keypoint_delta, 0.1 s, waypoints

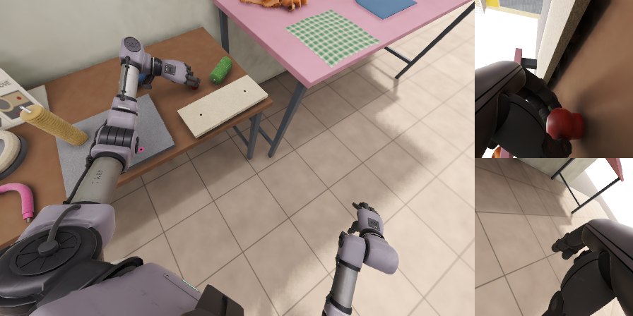R 490 712 31, 24 97 5, 43 -15 89, 96, tips 15 -12 123, 26 105 124, 5 106 125, -16 106 122, -40 102 103. L -201 518 598, 43 73 54, -87 18 46, 32, tips 14 -22 124, 23 -71 125, 5 -68 124, -12 -43 55, -28 -40 51. Base. Head 28 67. Camera 1229, 0 92 40, 100 0 0

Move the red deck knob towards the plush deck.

R500500500t500500500i500500500m500500500r500500500l500500500 L500501500510497494489502505t501500500i500499500m500500500r500501501l500500500 B500500500
